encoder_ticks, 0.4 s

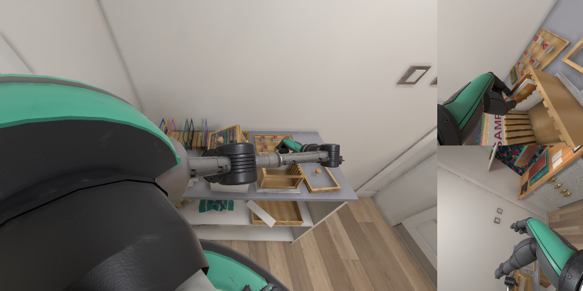R joints -2 39 48 122 -93 69 -97, 418 -383 556, 52 86 3, 82 -48 -32, 96, tips 15 -12 123, 21 106 124, 4 106 125, -13 107 122, -28 104 102. L joints 51 -1 -51 39 -13 -95 74, 567 187 123, -23 40 -89, -67 -73 -16, 0, tips 15 -39 124, 16 -58 126, 7 -44 67, -10 -42 59, -21 -39 54. Torso joints 450. Base. Head 45 46. Camera 57 57 670, 49 49 -72, 71 -71 0
2023,2496,2594,3439,992,2838,939,96,15,-12,123,21,106,124,4,106,125,-13,107,122,-28,104,102,2630,2032,1464,2491,1904,963,2887,0,15,-39,124,16,-58,126,7,-44,67,-10,-42,59,-21,-39,54,450,0,0,2048,2560,2575

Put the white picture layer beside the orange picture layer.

2024,2496,2595,3440,992,2839,940,96,15,-12,123,21,106,124,4,106,125,-13,107,122,-28,104,102,2622,2066,1475,2585,1909,906,2853,4,15,-34,124,15,-63,125,7,-44,73,-10,-42,63,-21,-39,58,450,0,0,2048,2560,2575
